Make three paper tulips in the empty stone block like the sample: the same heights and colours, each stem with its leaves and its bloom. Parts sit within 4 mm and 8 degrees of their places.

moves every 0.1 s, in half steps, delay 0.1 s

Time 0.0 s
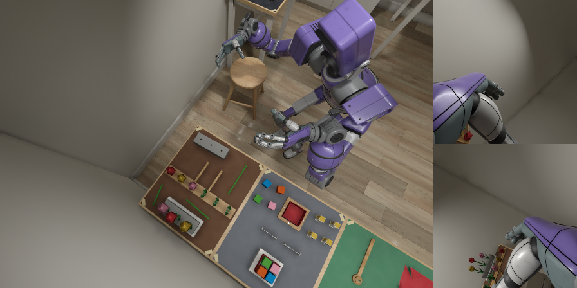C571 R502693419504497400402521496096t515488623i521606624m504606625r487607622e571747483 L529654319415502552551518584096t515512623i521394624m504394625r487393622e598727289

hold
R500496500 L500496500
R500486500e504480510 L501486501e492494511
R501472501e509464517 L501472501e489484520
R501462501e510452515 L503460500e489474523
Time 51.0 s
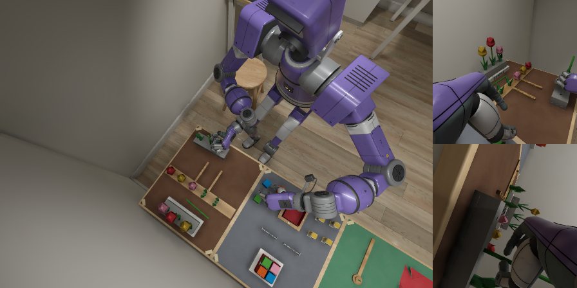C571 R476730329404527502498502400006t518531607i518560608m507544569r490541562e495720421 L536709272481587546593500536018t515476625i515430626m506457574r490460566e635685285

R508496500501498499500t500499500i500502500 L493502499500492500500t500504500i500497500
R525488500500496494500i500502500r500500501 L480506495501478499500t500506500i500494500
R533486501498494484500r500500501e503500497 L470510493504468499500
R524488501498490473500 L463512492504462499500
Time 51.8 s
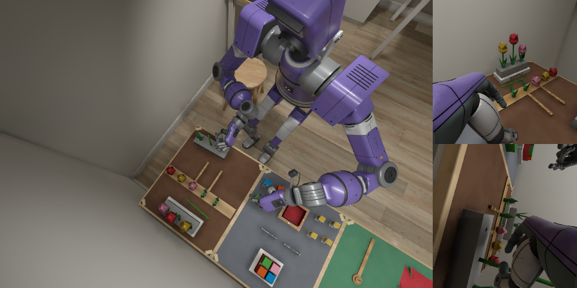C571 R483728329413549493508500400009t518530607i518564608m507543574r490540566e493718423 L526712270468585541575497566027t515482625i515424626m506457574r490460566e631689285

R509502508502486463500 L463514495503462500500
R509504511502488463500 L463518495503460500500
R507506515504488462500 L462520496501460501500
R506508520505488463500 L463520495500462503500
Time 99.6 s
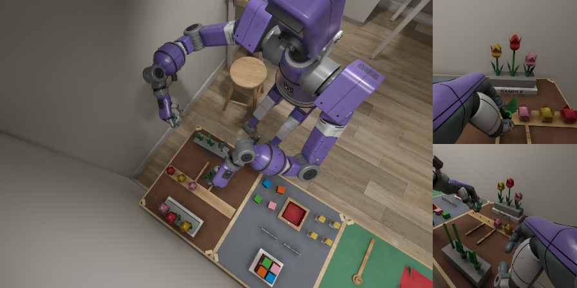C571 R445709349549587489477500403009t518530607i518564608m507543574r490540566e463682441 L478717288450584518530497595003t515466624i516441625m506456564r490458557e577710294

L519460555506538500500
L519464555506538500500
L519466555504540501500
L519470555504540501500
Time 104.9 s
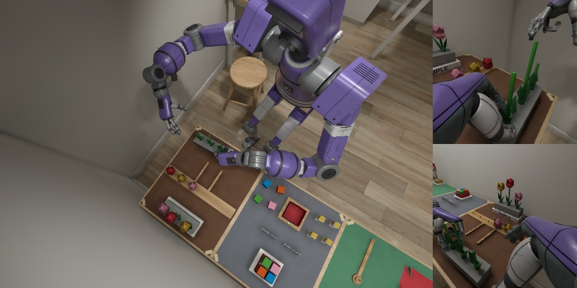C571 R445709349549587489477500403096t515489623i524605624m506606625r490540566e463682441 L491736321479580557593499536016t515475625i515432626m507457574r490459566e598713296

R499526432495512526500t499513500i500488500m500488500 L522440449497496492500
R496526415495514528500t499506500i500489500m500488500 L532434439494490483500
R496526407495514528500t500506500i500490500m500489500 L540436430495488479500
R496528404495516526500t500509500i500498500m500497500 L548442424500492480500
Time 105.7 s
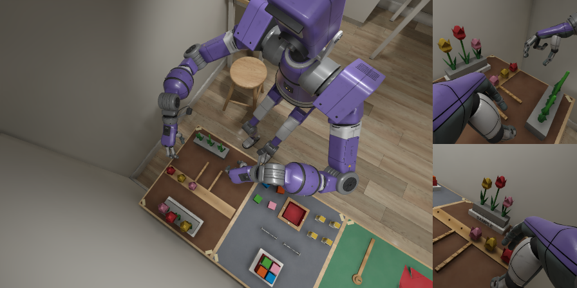C571 R442719316517596479462486408061t515511624i524586625m506587625r490540566e463692419 L506714296486584552590489542018t515476625i515430626m507456575r490459566e605697280

R490526404507518504500i500499500m500499500 L524478470489510514500
R489524408511518500500r500500501 L508492489494504506500
R492530425515518493500
R495534445520516488500
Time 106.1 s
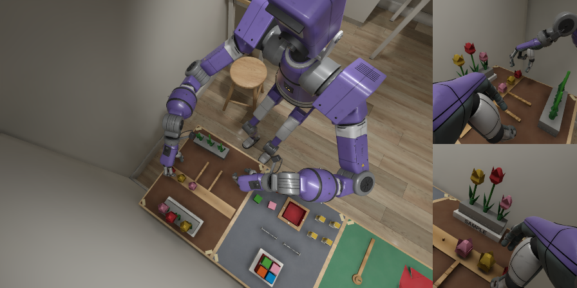C571 R440725297511598482452489413059t515511624i524584625m506584625r490540567e465694398 L511709289482587547593500537018t515476625i515430626m507456575r490459566e613693279

R500524472514510491500
R501510490
hold
hold
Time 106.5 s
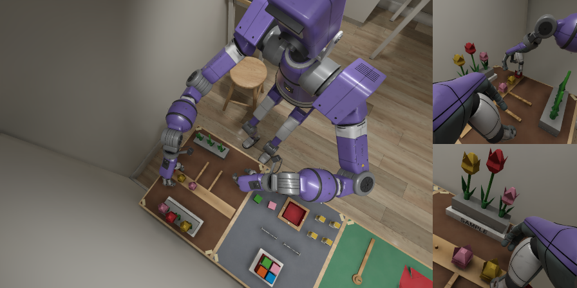C571 R440729289516598490445500416059t515510624i524584625m506584625r490540567e467692386 L511709289482587546593500537018t515476625i515430626m507456575r490459566e613693279

R501518499t500502500i500498500m500498500
R504538496t500505500i500495500m500495500 L500500500
R508550494m500495500
R508548494t500505500i500495500m500495500
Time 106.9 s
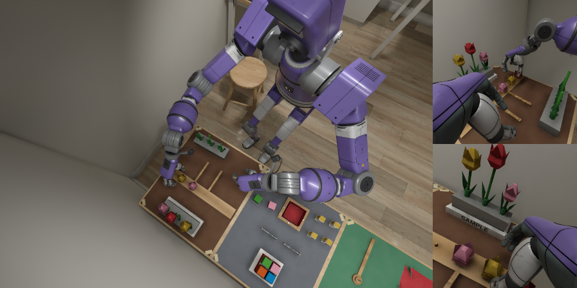C571 R441733289516598490445500416055t515512624i524582625m506582625r490540567e468693386 L511709289482587546593500537018t515476625i515430626m507456575r490459566e613693279

R507544496t500504500i500495500m500495500
R506534497t500504500i500495500m500495500
R504520499t500504500i500495500m500495500
Rt500504500i500495500m500495500
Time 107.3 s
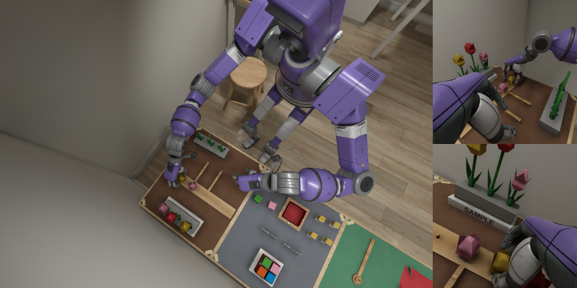C571 R442742288516598490445500416044t515517624i524576625m506576625r490540567e471696385 L511709289482587546593500537018t515476625i515430626m507456575r490459566e613693279

Rt500504500i500495500m500495500
Rt500504500i500495500m500495500
Rt500504500i500495500m500495500
Rt500504500i500495500m500495500
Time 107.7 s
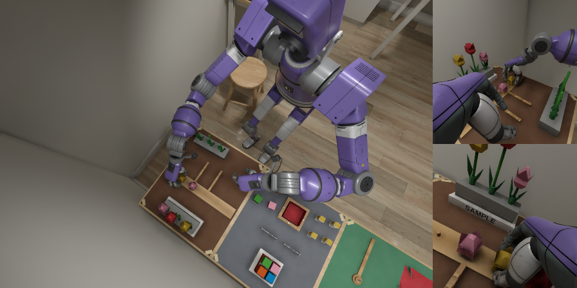C571 R442743288516598490445500416033t515522624i524570625m506570625r490540567e471697385 L511709289482587546593500537018t515476625i515430626m507456575r490459566e613693279

Rt500505500i500495500m500495500
Rt500501500i500499500m500499500
R500498500t500505499i500498499m500498499r500500499
R500480500499502501500t500508498i500497499m500497498r500500497
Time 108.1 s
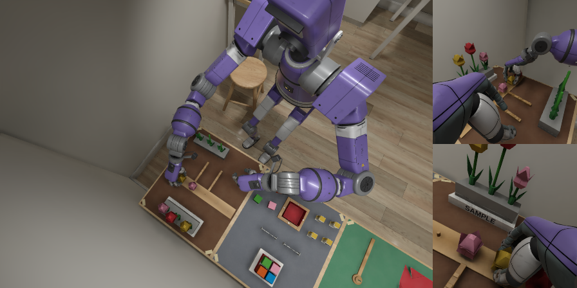C571 R442743288516598489445500416028t515523625i524566626m506566626r490540567e471697385 L511709289482587546593500537018t515476625i515430626m507456575r490459566e613693279

R504460504499502504500
R520442517497502511500t501509498i499496499m500495498r500500497
R539436529496502518500m500495499r500500497
R557434542497502517500r500500497e488508552
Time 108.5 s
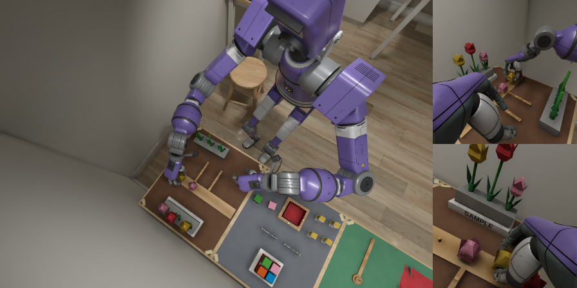C571 R444736289512599488444497417026t515525624i524566625m506566625r490540564e470697388 L511709289482587547593500537018t515476625i515430626m507456575r490459566e613693279

R567432546499502513500r500500497
R573432549
R578436548r500501498
R577440547503500494500
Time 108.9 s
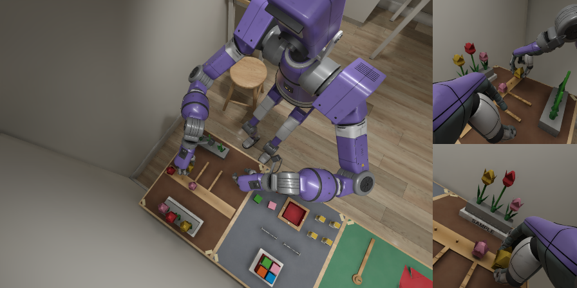C571 R456722298501599486444489418026t515525624i523566625m506566626r490540560e468698398 L511709289482587547593500537018t515476625i515430626m507456575r490459566e613693279

R581438548503498491500
R580440550504498490500r500501498
R580444553506496489500e494492497
R579450554505494486500e494492497
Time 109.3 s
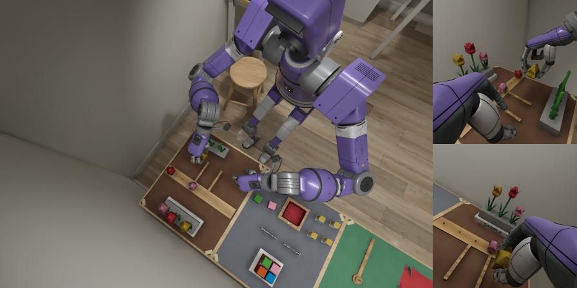C571 R473709308505599487444492418026t515525624i523566625m506566626r490541558e468699400 L511709289482587547593500537018t515476625i515430626m507456575r490459566e613693279

R574462556504494484500e497498503
R556492546503492489500
R536520532501490493500
R517522517
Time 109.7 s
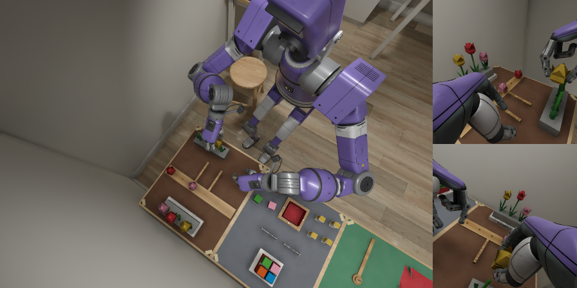C571 R488702319514598489447498415026t515525624i523566625m506566626r490542557e467698402 L511709289482587547593500537018t515476625i515430626m507456575r490459566e613693279

hold
R500500500501500499500
R500500500
R500502500
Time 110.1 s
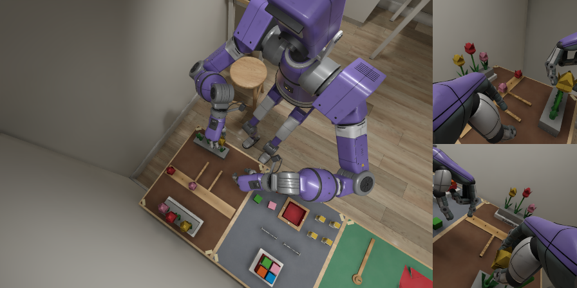C571 R490705321516598490449499414026t515525624i523566625m506566626r490542557e468700405 L511709289482587546593500537018t515476625i515430626m507456575r490459566e613693279

R503508500500496503500
R503514500501494504500
R503516500501496504500
R501518501
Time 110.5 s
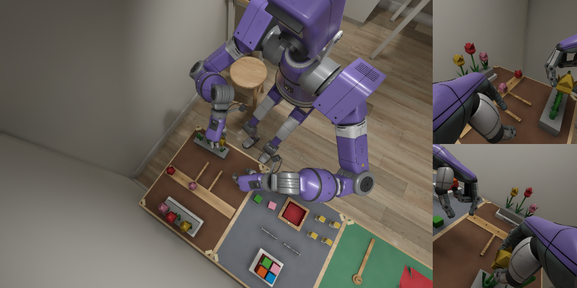C571 R490706322515598491451499413026t515525624i523566625m506566626r490542557e469700405 L511709289482587546593500537018t515476625i515430626m507456575r490459566e613693279

R501524501
R500528500
R500526500t500508498i500496499
R500524500
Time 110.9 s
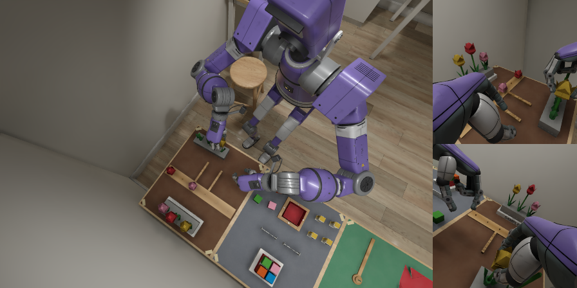C571 R491711322514599491451499413026t515525624i523566625m506566626r490542557e470702408 L511709289482587546593500537018t515476625i515430626m507456575r490459566e613693279

R500516500
hold
hold
hold
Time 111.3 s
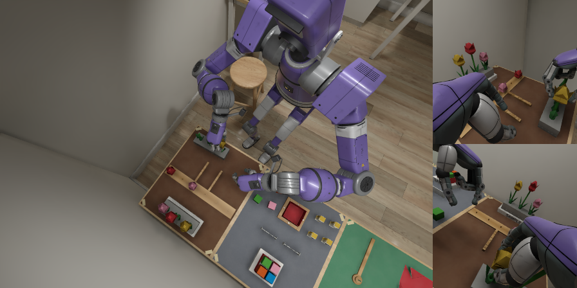C571 R491714322514599491451499413026t515525624i524566625m506566626r490542557e471703409 L511709289482587546593500537018t515476625i515430626m507456575r490459566e613693279

Rt500504499i500498499m500498499
R500500500t500500501i500499500m500499500
Rt500499500i500501500m500501500
Rt500499500i500502500m500502500
Rt500499499i500503500m500503500
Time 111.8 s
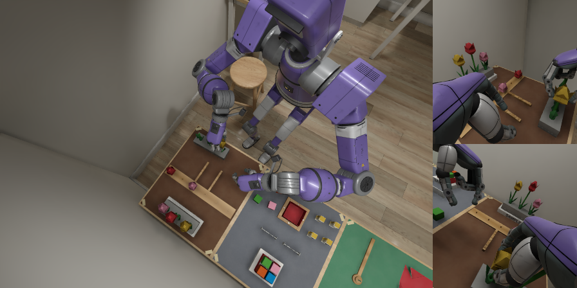C571 R491714322514599491451499413028t515523625i524566625m506566626r490542557e471703409 L511709289482587546593500537018t515476625i515430626m507456575r490459566e613693279

Rt500498500i500503500m500503500
Rt500493500i500508500m500509500r500499503
Rt500495500r500499505
Rt500497500i500506500r500499506
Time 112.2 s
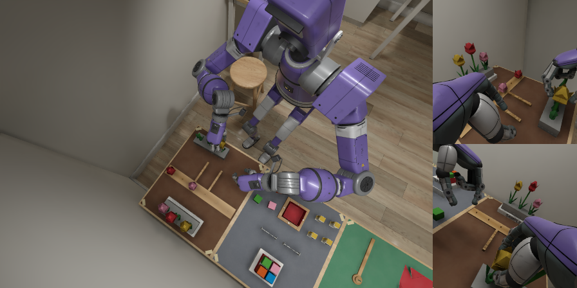C571 R491714322514599491451499413035t515520624i524570625m506571626r490542558e471703409 L511709289482587546593500537018t515476625i515430626m507456575r490459566e613693279

Rr500499506
R497488500t500497500i500504500m500503499
R494462503t500493500i500508500m500507499
R486440500503500494500t500493500m500507500r500500501
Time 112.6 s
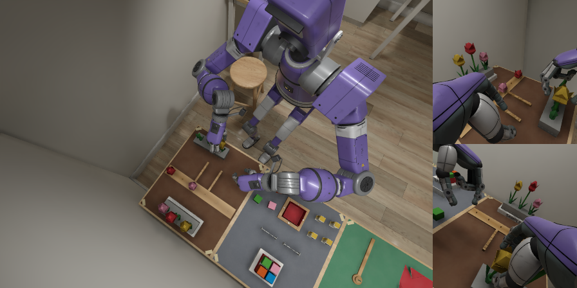C571 R490714322514599491451499413045t515517624i524577625m506577626r490540565e471703409 L511709289482587546593500537018t515476625i515430626m507456575r490459566e613693279

R473438488508498483500
R457452467510498476500
R440482444505498474500
R430512432501500479500
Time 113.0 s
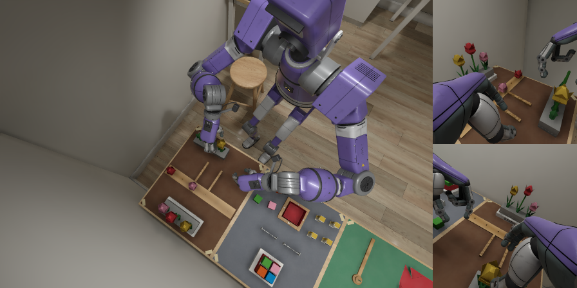C571 R485702319524597495452508412059t515510624i524584625m506584625r490540566e466697402 L511709289482587546593500537018t515476625i515430626m507456575r490459566e613693279

R427532429496502485500
R430544432491504489500
R433554437490506493500
R434560439489506494500
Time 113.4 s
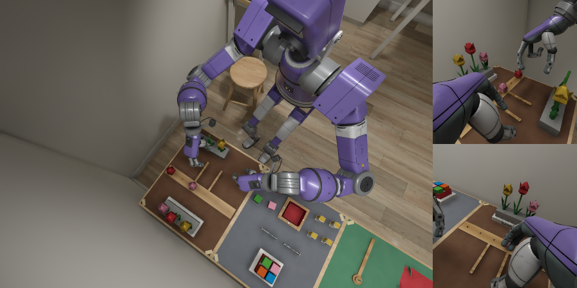C571 R471707305537593494453513413059t515510624i524584625m506584625r490540566e467696395 L511709289482587546593500537018t515476625i515430626m507456575r490459566e613693279

R433564440486506495500
R433566443484506496500
R436566446484508496500
R444566451484510496500
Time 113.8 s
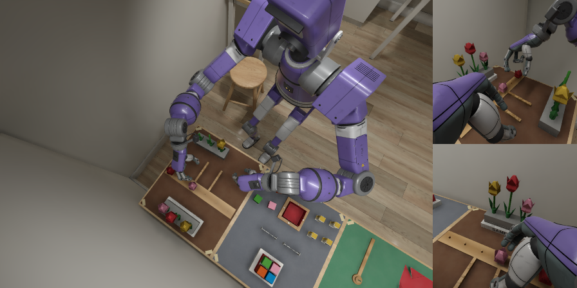C571 R458719292541590485451508413059t515510624i524584625m506584625r490540566e470697390 L511709289482587546593500537018t515476625i515430626m507456575r490459566e613693279

R466560461484510496500
R484548473487510496500
R496526487
R497510497
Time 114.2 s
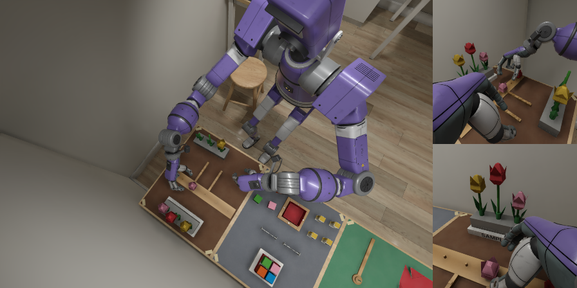C571 R450730283544586473446502416059t515510624i524584625m506584625r490540566e473698384 L511709289482587546593500537018t515476625i515430626m507456575r490459566e613693279

hold
hold
R510516496499500501500t500506500i500495500m500495500
R518532490
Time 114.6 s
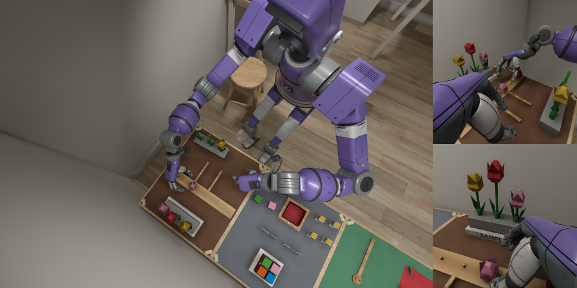C571 R450731283543586472445501417059t515510624i524584625m506584625r490540566e474699384 L511709289482587546593500537018t515476625i515430626m507456575r490459566e613693279

R524544487499500501500t500506500i500495500m500495500
R521542487t500504500i500495500m500495500
R518540487t500504500i500495500m500495500
R515530490i500495500m500495500
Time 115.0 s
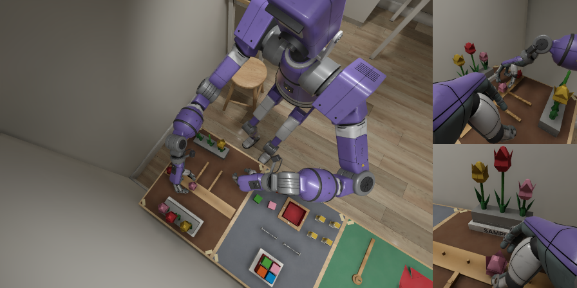C571 R454739281543586471445499417047t515516624i524578625m506578626r490540566e477702383 L511709289482587546593500537018t515476625i515430626m507456575r490459566e613693279

R510518496t500504500i500495500m500495500
Rt500504500i500495500m500494500
Rt500504500i500495500m500495500
Rt500504500i500495500m500494500
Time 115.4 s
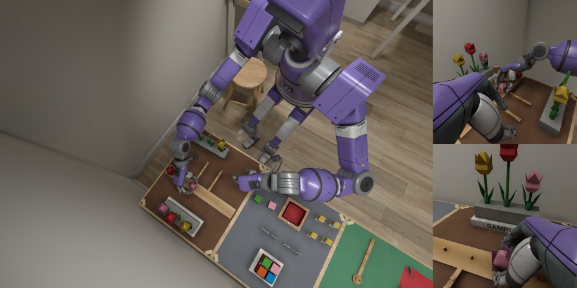C571 R456743279543586471445499417036t515520624i524571625m506572626r490540566e479703382 L511709289482587546593500537018t515476625i515430626m507456575r490459566e613693279

Rt500504500i500495500m500494500
Rt500504500i500495500m500494500
Rt500499500i500495500m500500499
Rt500502500i500499500m500498499
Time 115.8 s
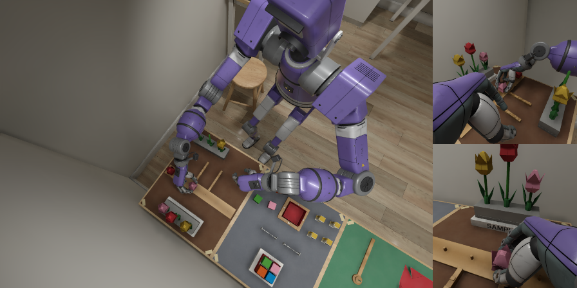C571 R456743279543586471445499417028t515523625i524566625m506566626r490540566e479703382 L511709289482587546593500537018t515476625i515430626m507456575r490459566e613693279

R500498500t500508498i499499499m500496498r500500499
R500482500t501511498i499499499m500495499r500500497
R500464506i499497499
R502450524500500497500t500508498r500500497
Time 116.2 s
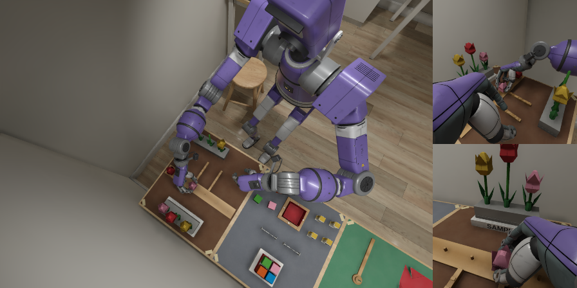C571 R456742279543586471445499417027t515524624i524566625m507566625r490540565e479703382 L511709289482587546593500537018t515476625i515430626m507456575r490459566e613693279

R505448547501498496500m499494498r500500497
R509448568t500507499e475506565
R511448583503496497500r500500497
R511452589503494497500
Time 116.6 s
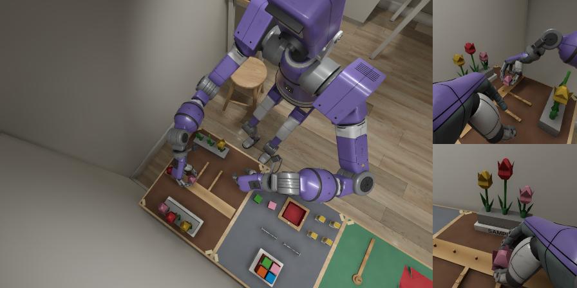C571 R457731288544585472445500416026t515524624i524565625m506565626r490540561e475704391 L511709289482587547593500537018t515476625i515430626m507456575r490459566e613693279

R510450593501494499500
R511452595501494501500t500509498m500496498r500501498
R513452593501494501500
R511454592
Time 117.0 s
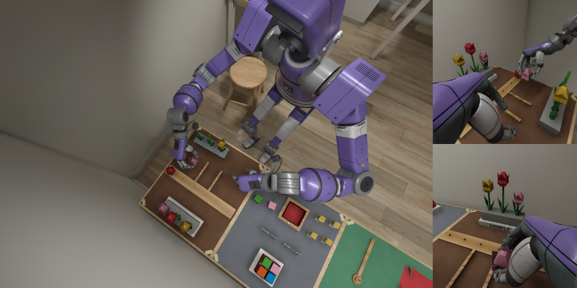C571 R459721307544586474448501415026t515524625i523565625m506565625r490540559e472704408 L511709289482587547593500537018t515476625i515430626m507456575r490459566e613693279

R511456592500494500500m500495499r500502499
R514458595
R515466590
R514492569500500500500
